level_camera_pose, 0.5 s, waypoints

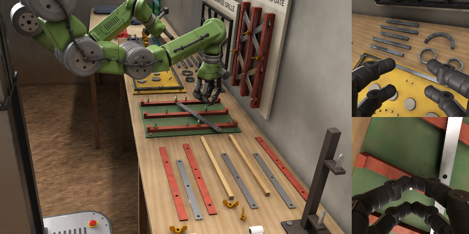R 140 531 1154, 0 100 0, -77 0 -64, 0, tips 18 -6 147, 18 7 147, -18 7 147, -18 -5 147. L -22 407 1514, 47 64 60, 56 31 -77, 36, tips 18 26 147, 18 -26 147, -18 -26 147, -18 26 146. Base. Camera 1447, 2 46 89, 100 -5 0
R535633539500600500423500436000t500500500i500500500m500500500r500500500 L494602628547564560556531423036t500500500i500500500m500500500r500500500 B500500500

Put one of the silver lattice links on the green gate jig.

R526635528500600500418500442037t500479500i500518500m500519500r500479499 Lr500499500
